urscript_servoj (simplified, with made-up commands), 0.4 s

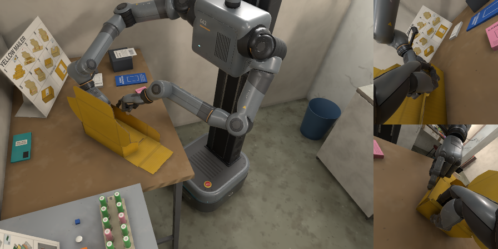R joints 48 62 -58 86 111 -66 -86, 557 -235 841, 11 -1 -99, -26 96 -4, 4, tips 16 35 122, 24 56 123, 6 55 122, -14 43 55. L joints 30 19 -68 104 1 -52 24, 472 -152 853, 35 -6 -94, -47 85 -23, 0, tips 35 -77 94, 29 -109 121, 6 -40 65, -13 -37 59. Torso joints 672. Base. Camera 909 672 1743, -49 -49 -72, -75 66 5
right: servoj([0.8421, 1.0758, -1.0115, 1.5094, 1.9340, -1.1561, -1.4951])
right: rq_move(244)
right: set_thumb([0.016, 0.035, 0.122])
right: set_index([0.024, 0.056, 0.123])
right: set_middle([0.006, 0.055, 0.122])
right: set_ring([-0.014, 0.043, 0.055])
left: servoj([0.5222, 0.3235, -1.1902, 1.8068, 0.0172, -0.9061, 0.4163])
left: rq_move(255)
left: set_thumb([0.035, -0.077, 0.094])
left: set_index([0.029, -0.109, 0.121])
left: set_middle([0.006, -0.040, 0.065])
left: set_ring([-0.013, -0.037, 0.059])
set_torso([0.672])
set_base([0.000, 0.000, 0.0000])

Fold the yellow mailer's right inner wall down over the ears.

right: servoj([0.8393, 1.0582, -1.0192, 1.4838, 1.9349, -1.1623, -1.5053])
right: rq_move(255)
right: set_thumb([0.020, 0.062, 0.111])
right: set_index([0.024, 0.046, 0.119])
right: set_middle([0.006, 0.046, 0.117])
right: set_ring([-0.014, 0.043, 0.057])
left: servoj([0.5312, 0.3231, -1.1809, 1.7908, 0.0281, -0.8998, 0.4126])
left: set_thumb([0.036, -0.078, 0.095])
left: set_index([0.029, -0.110, 0.121])
left: set_middle([0.006, -0.041, 0.064])
left: set_ring([-0.013, -0.038, 0.059])
set_base([0.000, 0.000, 0.0001])
